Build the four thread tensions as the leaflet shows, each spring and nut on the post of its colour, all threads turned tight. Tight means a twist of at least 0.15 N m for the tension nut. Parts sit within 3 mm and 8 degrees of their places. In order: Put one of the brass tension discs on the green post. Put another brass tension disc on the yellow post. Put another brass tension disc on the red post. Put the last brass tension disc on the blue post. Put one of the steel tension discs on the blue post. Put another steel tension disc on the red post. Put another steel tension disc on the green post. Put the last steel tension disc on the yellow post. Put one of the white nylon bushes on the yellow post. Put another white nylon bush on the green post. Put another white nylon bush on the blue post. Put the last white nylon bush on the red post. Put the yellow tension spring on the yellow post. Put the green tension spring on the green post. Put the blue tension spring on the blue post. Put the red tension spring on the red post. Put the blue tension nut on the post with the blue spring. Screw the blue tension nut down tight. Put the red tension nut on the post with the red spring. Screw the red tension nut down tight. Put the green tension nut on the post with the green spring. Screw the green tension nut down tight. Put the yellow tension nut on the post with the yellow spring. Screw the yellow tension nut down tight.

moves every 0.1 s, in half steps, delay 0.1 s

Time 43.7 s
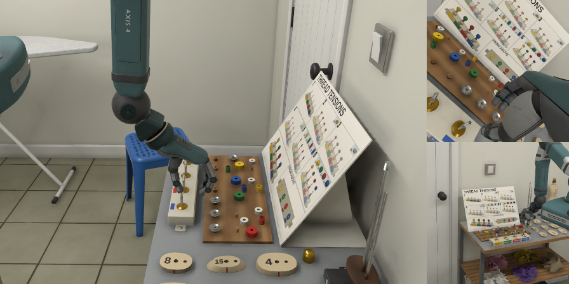C528 R494629441500600500600500500034t515522624i521571625m504571625e462488437

R545544458500510500500
R524532474
R511516487499502498500
hold
hold
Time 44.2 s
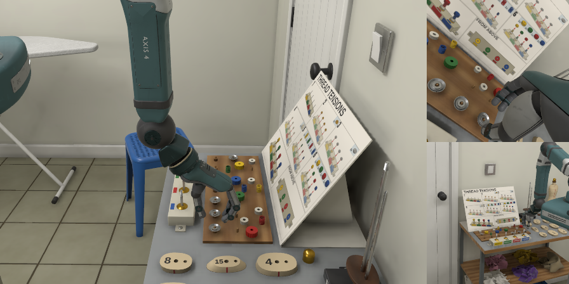C528 R504638432500600500600500492034t515522624i521571625m504571625e466498431

hold
R500516500
R501530502
R501536502
R500534500
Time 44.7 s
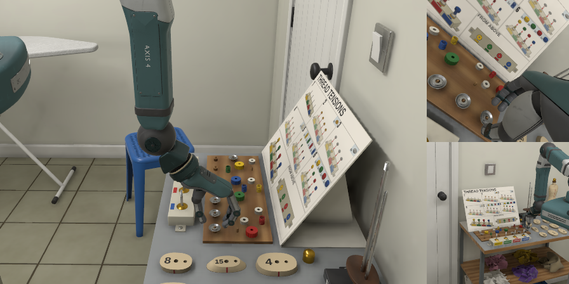C528 R505643432500600500600500492034t515522624i521571625m504571625e467501431

R500524500
R498512501
R500504500
hold
hold
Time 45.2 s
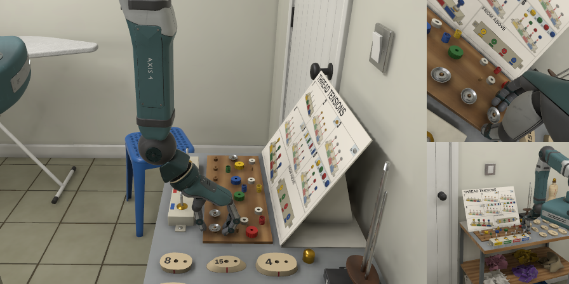C528 R505647432500600500600500492034t515522624i521571625m504571625e469507431

hold
Rt500506500i500496500m500495500
hold
Rt500506500i500496500m500495500
Rt500505500i500496500m500495500
Rt500504500i500496500m500495500
Rt500499500i500496500m500495500
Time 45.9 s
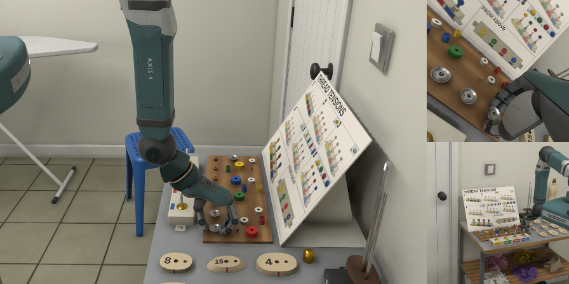C528 R505647432500600500600500492023t515528625i521567625m504566625e469507431

Rt500503499i500499500m500499499
Rt501508498i499498499m500499499
R498494501
R500482500t500508498i500497499m500497499
R492466507500498500500i500496499
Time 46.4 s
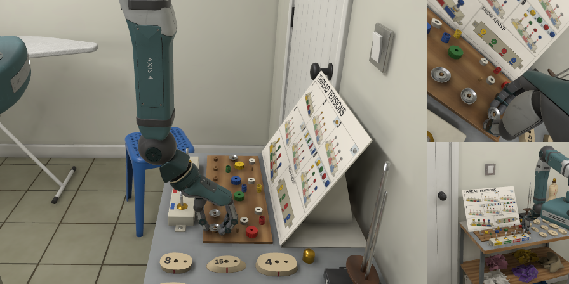C528 R504647432500600500600500492020t515530624i521566625m504565626e469506431

R476450519500496500500
R459442533500492500500
R446446543500490500500
R442452548500488500500
R443458549500486500500
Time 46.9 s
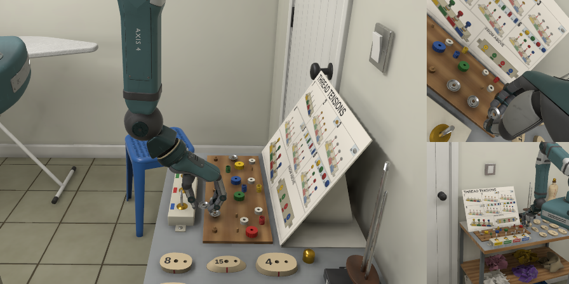C528 R496634438501600500600499498020t515530624i521565625m504565626e465493435

R451468543501488502500
R464484530501492502500
R481494518
hold
hold
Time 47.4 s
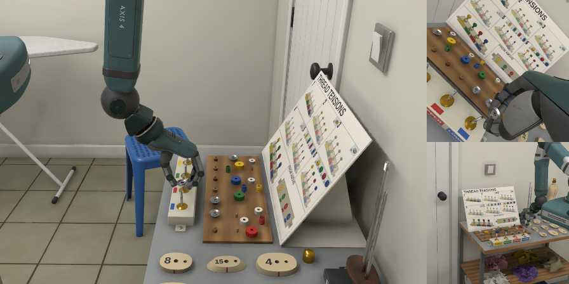C528 R485627447500600500600500506020t515530624i521565625m504565626e461486442

hold
hold
R499514505500498500500
R495526507500496500500
R497524506
